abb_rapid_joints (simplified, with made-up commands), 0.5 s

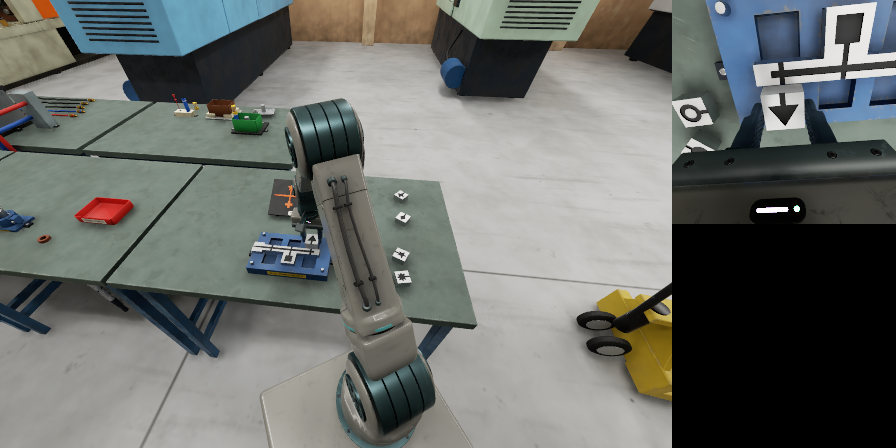R joints 0 36 -6 107 5 36 22, 553 -37 74, 0 0 -100, 50 86 0, 44. Torso joints 583. Base. Camera -2 118 735, 64 -28 -72, -40 -92 0
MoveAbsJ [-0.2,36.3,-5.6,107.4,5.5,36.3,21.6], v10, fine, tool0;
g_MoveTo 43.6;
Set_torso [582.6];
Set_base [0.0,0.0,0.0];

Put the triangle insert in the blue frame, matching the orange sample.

MoveAbsJ [0.0,38.9,-5.3,107.7,5.8,33.3,21.3], v50, fine, tool0;
g_MoveTo 33.6;
